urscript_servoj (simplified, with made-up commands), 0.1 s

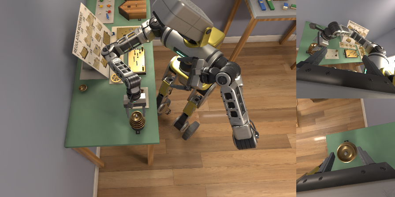R joints 67 27 -67 112 -117 87 27, 438 -9 142, 27 32 -91, 76 -65 0, 70. L joints 72 50 -16 144 -69 76 46, 249 68 406, 23 -85 -47, -84 -42 34, 110. Torso joints 411. Base. Camera 689 332 1118, -33 -33 -88, -70 72 -1
right: servoj([1.1689, 0.4681, -1.1626, 1.9466, -2.0405, 1.5100, 0.4724])
right: rq_move(92)
left: servoj([1.2546, 0.8653, -0.2770, 2.5077, -1.2000, 1.3216, 0.8001])
left: rq_move(0)
set_torso([0.411])
set_base([0.000, 0.000, 0.0000])

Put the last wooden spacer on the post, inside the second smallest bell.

right: servoj([1.2040, 0.4887, -1.1295, 1.9816, -1.9667, 1.5513, 0.4392])
left: servoj([1.2567, 0.8642, -0.2787, 2.5076, -1.2009, 1.3218, 0.8015])
set_base([0.000, 0.000, -0.0002])
